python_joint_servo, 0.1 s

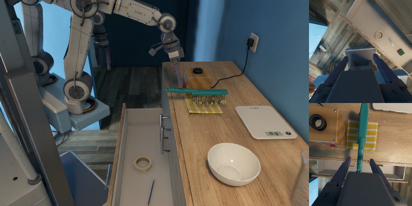R joints 40 8 104 -2 53 6, 604 -463 628, 18 -19 -96, -71 -71 0, 60. L joints -41 2 117 0 61 41, 521 -21 593, 0 0 -100, 0 -100 0, 80. Torso joints 525. Camera -102 -975 1045, 62 58 -53, 68 -73 0
right.servo_j([0.693, 0.136, 1.819, -0.034, 0.922, 0.110])
right.gripper.move(0.060)
left.servo_j([-0.708, 0.027, 2.045, 0.001, 1.070, 0.708])
left.gripper.move(0.080)
torso.move(0.525)

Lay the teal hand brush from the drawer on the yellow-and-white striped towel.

right.servo_j([0.684, 0.030, 1.836, -0.035, 1.013, 0.118])
